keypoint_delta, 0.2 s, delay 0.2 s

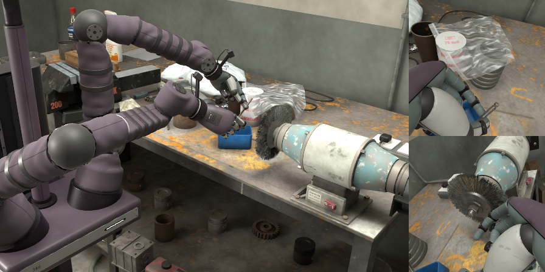R 91 596 1332, 32 56 77, 87 14 -47, 28, tips 15 11 140, 15 73 140, 6 35 80, -9 32 70, -22 31 62. L 149 603 1491, 56 75 -36, -28 -24 -93, 0, tips 14 -33 139, 15 -50 141, 7 -37 66, -9 -36 58, -23 -35 52. Camera 1677, 1 44 90, 100 -2 0

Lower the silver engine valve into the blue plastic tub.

R440492427540513479529495478t500500500i500501500m500500500r500500500l500500500 L524486492438546538439541539t503488496i502512494m500500500r500500500l500500500
